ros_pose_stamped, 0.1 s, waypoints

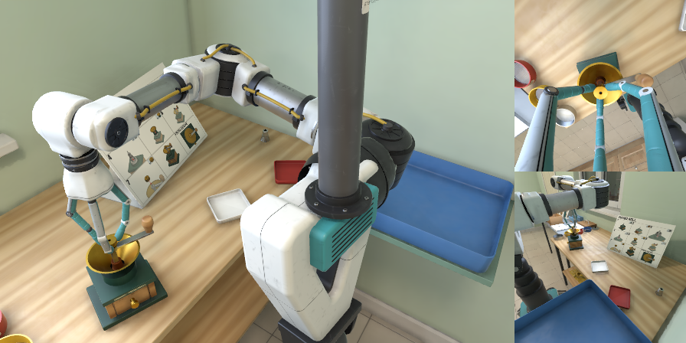R 420 174 181, 0 0 -100, -83 -55 0, 21, tips 0 -17 198, 16 9 199, -14 8 199. Base. Camera -174 364 788, 54 -58 -61, -73 -68 0
pose: {position: {x: 0.4198, y: 0.1741, z: 0.1809}, orientation: {x: 0.881, y: -0.474, z: 0.001, w: 0.000}}
gripper: {position: 0.0212}
thumb: {thumb_x: 0.0000, thumb_y: -0.0166, thumb_z: 0.1983}
index: {index_x: 0.0158, index_y: 0.0087, index_z: 0.1987}
middle: {middle_x: -0.0144, middle_y: 0.0078, middle_z: 0.1988}
base: {forward: 0.0000, left: 0.0000, turn_left: 0.000}

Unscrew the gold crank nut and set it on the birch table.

pose: {position: {x: 0.4203, y: 0.1739, z: 0.1821}, orientation: {x: 0.992, y: -0.126, z: 0.000, w: 0.000}}
gripper: {position: 0.0079}
thumb: {thumb_x: 0.0000, thumb_y: -0.0146, thumb_z: 0.1978}
index: {index_x: 0.0134, index_y: 0.0063, index_z: 0.1978}
middle: {middle_x: -0.0119, middle_y: 0.0063, middle_z: 0.1979}
base: {forward: 0.0002, left: -0.0001, turn_left: 0.000}
